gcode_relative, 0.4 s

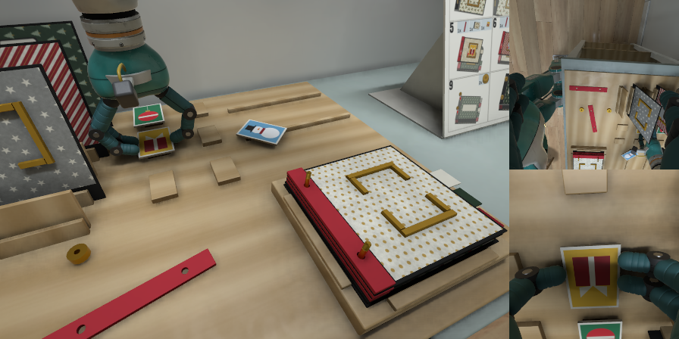R 526 0 19, 0 1 -100, 1 100 1, 45, tips 0 -34 131, 12 28 131, -12 28 131. L 289 343 354, 1 0 -100, 100 0 1, 126, tips 0 75 145, 12 -74 147, -12 -74 147. Base. Head -22 42. Camera 185 -31 245, 69 -28 -67, -37 -93 0

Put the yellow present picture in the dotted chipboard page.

T1 G91 G1 X-3.6 Y-14.4 Z26.6 A0.0 B0.0 C0.0 S29.3
T1 M100 (thumb) 0.0 3.7 -2.4
T1 M100 (index) 0.0 -1.4 0.0
T1 M100 (middle) 0.0 -1.5 0.0
